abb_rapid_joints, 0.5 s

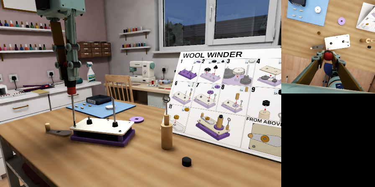R joints -17 21 125 0 33 22, 578 170 222, 0 0 -100, -9 -100 0, 31. Torso joints 160. Base. Camera 208 -296 270, 84 49 -22, 50 -87 -4
MoveAbsJ [-17.2,21.2,125.4,0.1,33.3,22.3], vmax, fine, tool0;
g_MoveTo 30.6;
Set_torso [160.4];
Set_base [0.0,0.0,0.0];

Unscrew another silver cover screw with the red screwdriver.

MoveAbsJ [-17.0,21.1,125.7,0.0,33.2,68.8], vmax, fine, tool0;
g_MoveTo 0.3;
Set_base [-0.1,0.1,0.0];
